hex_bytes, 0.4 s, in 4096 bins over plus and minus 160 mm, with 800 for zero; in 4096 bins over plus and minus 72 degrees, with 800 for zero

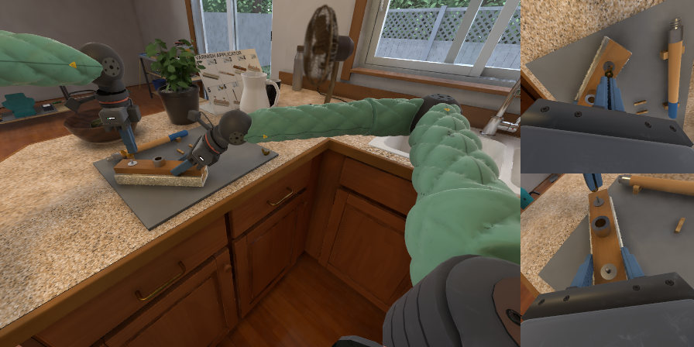R -230 345 531, -81 58 4, 5 0 100, 48. L -355 293 540, 0 100 0, -23 0 97, 3. Base. Camera 407, 0 57 82, 100 0 0

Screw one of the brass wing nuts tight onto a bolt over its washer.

800800800800800800A878067FE876800800800FFF800800800
